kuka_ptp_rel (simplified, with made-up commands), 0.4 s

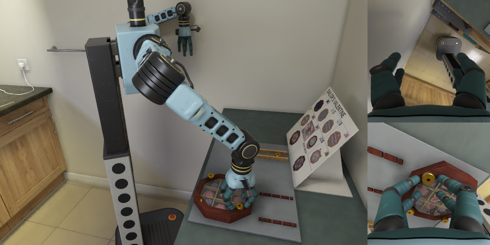R joints 60 102 -105 106 -91 46 9, 264 -495 64, 1 8 -100, -99 12 0, 32, tips 18 -24 131, 19 24 131, -19 24 131, -19 -24 131. L joints 82 95 -60 129 -75 107 -53, 322 359 376, 0 0 -100, 0 -100 0, 106, tips 19 61 131, 19 -61 131, -19 -61 131, -19 61 131. Torso joints 840. Base. Camera -32 -1072 662, 20 87 -44, 97 -24 -4

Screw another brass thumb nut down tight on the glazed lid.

R: PTP_REL {A1 2.57, A2 0.05, A3 -2.10, A4 -0.19, A5 -2.26, A6 4.19, A7 -46.07}
R: GRIP(31.7)
L: PTP_REL {A1 0.03, A2 -0.03, A3 0.03, A4 -0.04, A5 0.03, A6 0.06, A7 0.00}
L: GRIP(106.0)
